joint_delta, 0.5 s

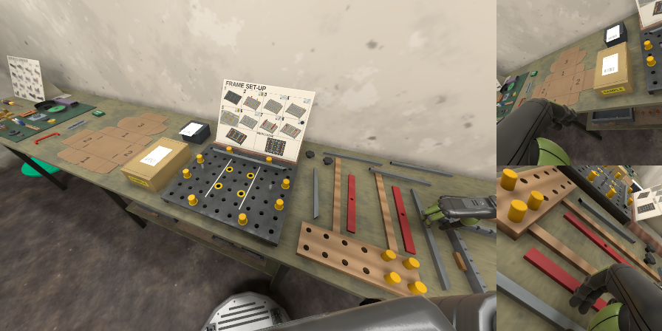R joints 94 94 -124 48 146 -83 -117, 235 -666 866, 0 0 -100, 54 84 0, 25, tips 15 27 125, 24 67 125, 7 67 126, -10 40 66, -22 39 60. L joints 74 107 -34 120 104 -86 20, 301 429 1179, 0 0 -100, -100 0 0, 96, tips 15 12 123, 21 -106 124, 4 -106 125, -13 -107 122, -28 -104 102. Torso joints 417. Base. Head -10 45. Camera 100 -15 1389, 70 -12 -71, -18 -98 0

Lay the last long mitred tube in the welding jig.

R489489479492529511484499t500499500i500500500r500500499l500500500 E500500
